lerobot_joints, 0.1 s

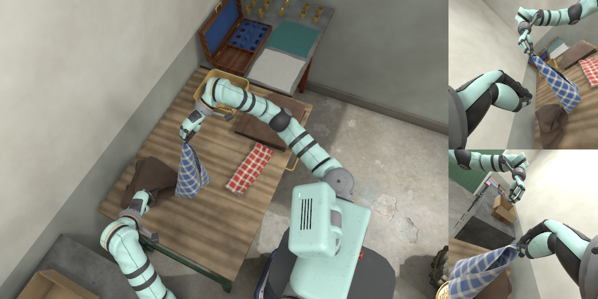R joints 99 51 -30 69 131 -96 9, 606 -112 1223, 15 31 -94, 41 85 34, 0, tips 12 43 101, 16 48 104, 4 32 100. L joints 99 51 -30 66 135 -99 6, 605 130 1222, 13 -32 -94, -35 87 -35, 0, tips 12 -37 102, 19 -43 106, 3 -41 105. Torso joints 185. Base. Camera 195 328 2148, 26 -43 -86, -89 -45 -5
{"right_j1.pos": 98.7, "right_j2.pos": 51.5, "right_j3.pos": -30.3, "right_j4.pos": 69.0, "right_j5.pos": 130.8, "right_j6.pos": -95.6, "right_j7.pos": 9.2, "right_grip.pos": 0, "right_thumb_x.pos": 12.1, "right_thumb_y.pos": 42.7, "right_thumb_z.pos": 101.4, "right_index_x.pos": 16.3, "right_index_y.pos": 47.7, "right_index_z.pos": 104.2, "right_middle_x.pos": 4.2, "right_middle_y.pos": 32.0, "right_middle_z.pos": 99.8, "left_j1.pos": 99.1, "left_j2.pos": 50.7, "left_j3.pos": -29.5, "left_j4.pos": 65.8, "left_j5.pos": 134.7, "left_j6.pos": -99.2, "left_j7.pos": 5.6, "left_grip.pos": 0, "left_thumb_x.pos": 12.2, "left_thumb_y.pos": -36.9, "left_thumb_z.pos": 102.4, "left_index_x.pos": 19.1, "left_index_y.pos": -42.8, "left_index_z.pos": 105.7, "left_middle_x.pos": 3.3, "left_middle_y.pos": -40.7, "left_middle_z.pos": 105.0, "t1.pos": 184.5, "forward.pos": 0.0, "left.pos": 0.0, "turn_left.pos": 0.0}

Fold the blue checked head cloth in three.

{"right_j1.pos": 98.3, "right_j2.pos": 51.9, "right_j3.pos": -30.0, "right_j4.pos": 68.9, "right_j5.pos": 131.3, "right_j6.pos": -95.8, "right_j7.pos": 8.8, "right_grip.pos": 0, "right_thumb_x.pos": 17.1, "right_thumb_y.pos": 65.9, "right_thumb_z.pos": 86.6, "right_index_x.pos": 16.9, "right_index_y.pos": 30.0, "right_index_z.pos": 95.5, "right_middle_x.pos": 4.6, "right_middle_y.pos": 30.3, "right_middle_z.pos": 98.9, "left_j1.pos": 99.5, "left_j2.pos": 50.2, "left_j3.pos": -29.8, "left_j4.pos": 65.6, "left_j5.pos": 134.2, "left_j6.pos": -99.0, "left_j7.pos": 5.8, "left_grip.pos": 1, "left_thumb_x.pos": 12.8, "left_thumb_y.pos": -38.6, "left_thumb_z.pos": 101.7, "left_index_x.pos": 19.2, "left_index_y.pos": -41.3, "left_index_z.pos": 104.9, "left_middle_x.pos": 3.7, "left_middle_y.pos": -40.0, "left_middle_z.pos": 105.0, "t1.pos": 184.5, "forward.pos": -0.2, "left.pos": 18.0, "turn_left.pos": 0.1}
